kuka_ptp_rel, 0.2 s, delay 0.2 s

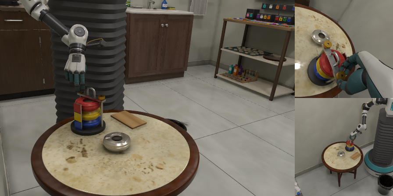R joints -45 32 101 -20 -54 107, 137 -474 656, 0 0 -100, 33 -94 0, 18, tips 15 30 124, 24 64 125, 6 63 125, -10 40 63, -21 39 57. Torso joints 346. Base. Camera 582 -1371 1030, -17 91 -38, 98 21 6

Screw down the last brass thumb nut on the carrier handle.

PTP_REL {A1 7.81, A2 -1.21, A3 -2.06, A4 7.83, A5 -16.22, A6 12.82}
GRIP(3.1)
SET_ring({ring_x 0.1, ring_y -0.1, ring_z -1.2})
SET_little({little_x -0.6, little_y 0.1, little_z -1.3})
